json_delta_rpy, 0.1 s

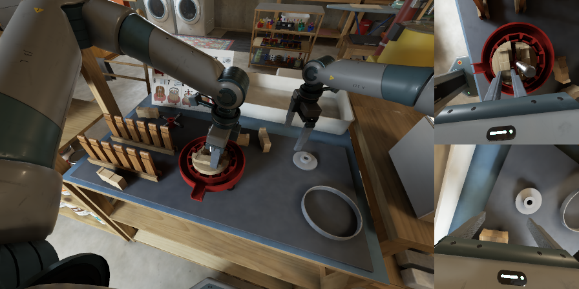R 719 -109 89, 0 0 -100, -95 -32 0, 120. L 484 133 128, 0 14 -99, 100 -1 0, 25. Base. Head 17 46. Camera 134 23 583, 66 20 -72, 29 -96 0

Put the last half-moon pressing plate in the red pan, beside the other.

{"left": {"position": {"x": 2.2, "y": -0.4, "z": -0.6}, "rotation": {"roll": 0.0, "pitch": -0.2, "yaw": 0.0}, "grip": 0.00}}
